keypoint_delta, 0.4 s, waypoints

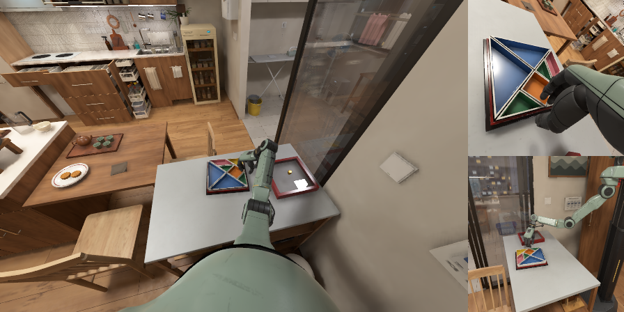R 77 771 613, 5 100 -6, -80 8 60, 34, tips 19 30 149, 31 82 150, 8 83 150, -13 49 79. Base. Camera 848, 0 72 69, 100 0 0

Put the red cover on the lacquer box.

R659478492465506503504497526t500500500i500500500m500500500r500500499 B500500500
